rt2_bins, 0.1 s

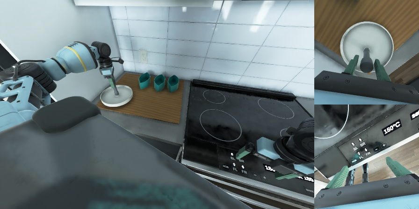R 380 -207 1015, 0 0 -100, 0 -100 0, 110. L 434 597 1050, 0 0 -100, -72 -70 0, 46. Base. Head 32 45. Camera 90 43 1439, 60 37 -71, 53 -85 0

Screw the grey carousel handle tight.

0 128 128 128 128 128 128 0 128 128 128 128 128 127 240 128 128 128 128 128
